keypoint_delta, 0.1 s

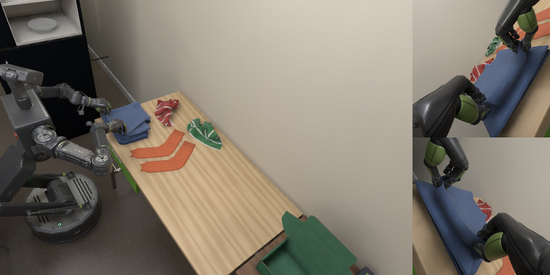R -358 1323 1258, 32 91 25, 39 -36 85, 3, tips 17 33 124, 22 50 126, 2 50 127, -13 47 121, -28 49 109. L -474 1320 1403, 32 91 25, -91 37 -17, 1, tips 19 -33 123, 21 -50 126, 5 -48 126, -13 -47 121, -28 -49 109. Base. Camera 2217, 10 72 69, 99 -14 0

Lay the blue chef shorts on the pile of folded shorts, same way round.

R494512495503498505499501498t503537482i497477488m503487492r500500500l500500500 L495512496504498501496501499t502466483i497524488m500512493r500500500l500500500 B500500500
